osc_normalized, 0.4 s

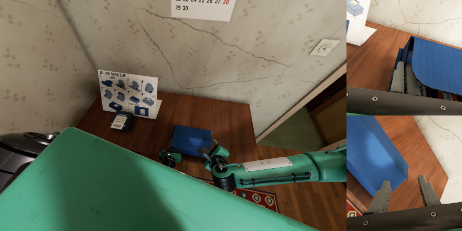R 419 -44 210, 77 24 -59, 64 -30 70, 48. L 416 154 114, 95 22 -22, 25 -97 8, 2. Base. Head 22 55. Camera 112 33 830, 54 21 -82, 37 -93 0

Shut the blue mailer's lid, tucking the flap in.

[0.088, 0.342, -0.120, -0.549, 0.063, 0.300, 0.12, 0.001, 0.003, -0.001, 0.000, 0.000, 0.000, 1.00, 0.000, 0.000, -0.001, 0.000, 0.000]
